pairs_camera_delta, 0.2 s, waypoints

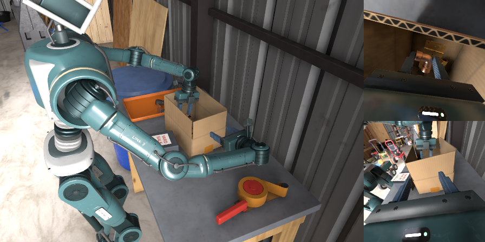R 153 43 1068, -50 -31 81, 86 -28 42, 70. L 9 -35 1331, -16 86 48, 86 -12 50, 45. Base. Camera 1609, -1 -83 -56

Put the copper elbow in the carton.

R: position x=+0 y=+0 z=+0 rotation rx=+0.0 ry=+0.0 rz=+0.0 | L: position x=+0 y=+36 z=+26 rotation rx=+0.1 ry=+0.3 rz=-0.3 grip=-10 | base forward=+0 left=+0 turn_left=+0.0
